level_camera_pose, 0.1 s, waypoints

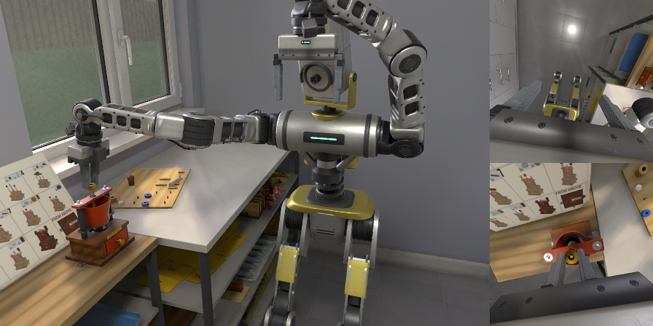R -450 405 1024, -16 99 6, 36 0 93, 24. L 125 139 808, 0 100 0, -93 0 36, 110. Base. Camera 624, -1 33 94, 100 3 0
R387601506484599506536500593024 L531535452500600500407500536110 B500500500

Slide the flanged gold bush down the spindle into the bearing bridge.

R388602506484599506535500594014
